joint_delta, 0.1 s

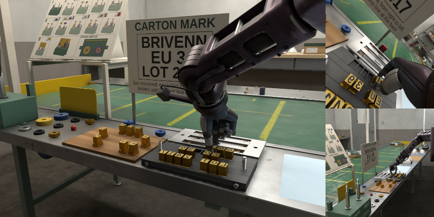R joints 86 59 -121 122 -154 58 -89, 452 -210 23, 0 -4 -100, 100 -2 0, 5, tips 13 26 104, 13 50 105, 6 37 55, -8 35 49, -18 34 45. Torso joints 618. Base. Camera -54 -371 242, 84 48 -24, 49 -87 -1

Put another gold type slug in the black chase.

R501500500500501500500495t500505499i500495498m500500501r500499501l501499501 B500500500
